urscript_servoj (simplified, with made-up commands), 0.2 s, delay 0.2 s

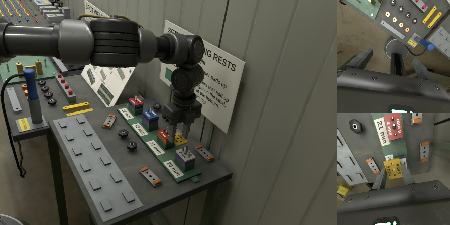R joints 102 58 -122 62 -73 16 24, 518 -617 123, 0 1 -100, 94 -35 -1, 39. L joints 126 28 -88 136 -78 36 -157, 352 160 349, 0 0 -100, 0 -100 0, 110. Torso joints 787. Base. Camera -126 -1008 683, 70 48 -53, 61 -79 10
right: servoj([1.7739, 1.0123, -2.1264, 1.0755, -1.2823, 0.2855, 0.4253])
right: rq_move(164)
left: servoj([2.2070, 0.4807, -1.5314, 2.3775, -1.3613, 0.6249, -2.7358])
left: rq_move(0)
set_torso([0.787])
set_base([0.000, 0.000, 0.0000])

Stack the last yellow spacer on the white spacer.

right: servoj([1.7104, 0.9324, -2.1736, 0.8370, -1.2490, 0.3864, 0.2947])
right: rq_move(189)
left: servoj([2.2078, 0.4816, -1.5300, 2.3803, -1.3602, 0.6264, -2.7329])
set_base([0.000, 0.000, 0.0001])
